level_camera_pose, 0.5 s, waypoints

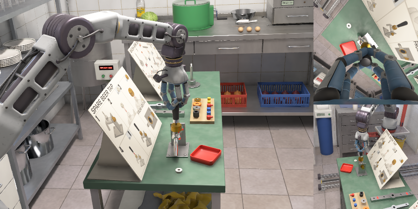R 29 553 1215, -1 100 0, -70 -1 72, 0, tips 20 -2 143, 18 7 146, -18 3 144, -18 -6 145. Camera 754, -3 41 91, 100 7 0
R507638554499600500430499572000t500500500i500500500m500500500r500500500

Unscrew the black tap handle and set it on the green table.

R507638554499600500404499472000t499497504i500497501m500501502r500502501
